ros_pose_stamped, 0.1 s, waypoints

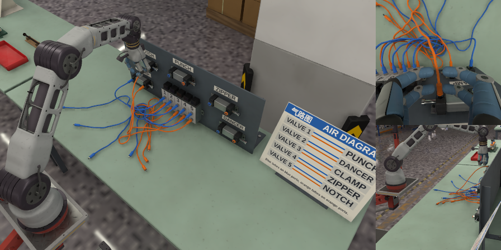R 955 172 236, 3 0 -100, 6 100 0, 15, tips 18 -15 130, 18 15 130, -18 15 130, -18 -15 131. Base. Camera 278 -740 1089, 50 45 -74, 65 -76 -2
pose: {position: {x: 0.9550, y: 0.1716, z: 0.2356}, orientation: {x: 0.028, y: 0.999, z: 0.001, w: 0.017}}
gripper: {position: 0.0147}
thumb: {thumb_x: 0.0183, thumb_y: -0.0152, thumb_z: 0.1303}
index: {index_x: 0.0184, index_y: 0.0154, index_z: 0.1303}
middle: {middle_x: -0.0184, middle_y: 0.0151, middle_z: 0.1304}
ring: {ring_x: -0.0184, ring_y: -0.0151, ring_z: 0.1306}
base: {forward: 0.0000, left: 0.0000, turn_left: 0.000}

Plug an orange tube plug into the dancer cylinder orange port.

pose: {position: {x: 0.9020, y: 0.1594, z: 0.2618}, orientation: {x: 0.181, y: 0.983, z: -0.004, w: 0.020}}
thumb: {thumb_x: 0.0180, thumb_y: -0.0160, thumb_z: 0.1308}
index: {index_x: 0.0184, index_y: 0.0158, index_z: 0.1304}
middle: {middle_x: -0.0184, middle_y: 0.0156, middle_z: 0.1305}
ring: {ring_x: -0.0184, ring_y: -0.0150, ring_z: 0.1307}
base: {forward: 0.0006, left: 0.0000, turn_left: 0.000}
